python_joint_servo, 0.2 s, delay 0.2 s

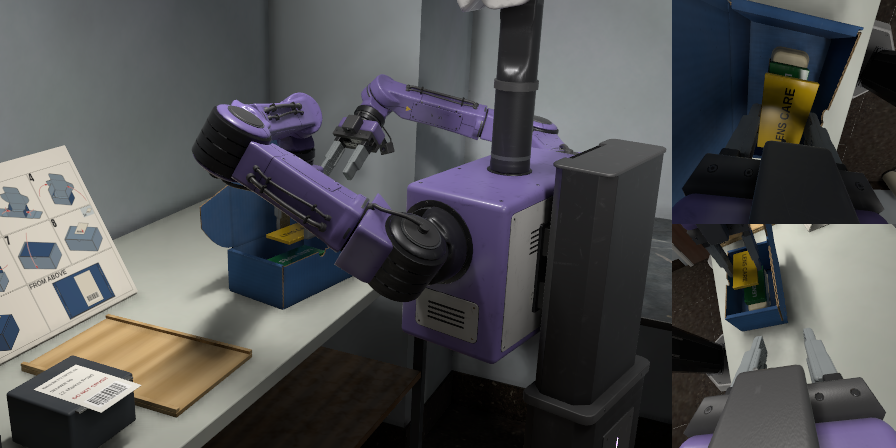R joints 92 56 101 87 -18 -93 -32, 542 -171 1007, -4 76 -64, 100 3 -2, 50. L joints 122 25 71 99 -32 -98 9, 461 44 954, 1 0 -100, -100 -3 0, 57. Torso joints 640. Base. Camera -559 1136 1475, 61 -72 -33, -76 -65 1
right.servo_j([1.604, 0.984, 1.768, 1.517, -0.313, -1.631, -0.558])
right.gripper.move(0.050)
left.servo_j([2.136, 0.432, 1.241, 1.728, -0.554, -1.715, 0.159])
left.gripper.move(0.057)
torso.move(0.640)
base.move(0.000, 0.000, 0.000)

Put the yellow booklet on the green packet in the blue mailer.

right.servo_j([1.604, 0.982, 1.768, 1.515, -0.313, -1.631, -0.558])
left.servo_j([2.085, 0.434, 1.209, 1.761, -0.647, -1.634, 0.146])
left.gripper.move(0.047)
